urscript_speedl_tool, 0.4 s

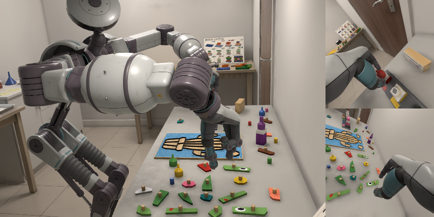R 124 363 732, 0 100 0, 76 0 64, 25, tips 21 26 154, 23 89 155, 9 54 93. L 255 457 1747, 0 100 0, -53 0 -85, 20, tips 22 -30 153, 23 -87 155, 8 -54 93. Base. Camera 557, -2 29 96, 100 8 0

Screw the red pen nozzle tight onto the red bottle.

speedl(in_tool([0.000, 0.000, 0.000, 0.00, 0.00, 0.00]), a=5) # right
rq_move(201) # right
set_thumb([0.000, 0.000, 0.000]) # right
set_index([0.000, 0.000, 0.000]) # right
set_middle([0.000, 0.000, 0.000]) # right
speedl(in_tool([-0.002, -0.001, 0.000, 0.00, 0.00, 0.13]), a=5) # left
rq_move(234) # left
set_thumb([-0.001, -0.012, 0.000]) # left
set_index([0.001, 0.012, 0.000]) # left
set_middle([0.000, 0.000, 0.000]) # left
set_base([0.000, 0.000, 0.000])
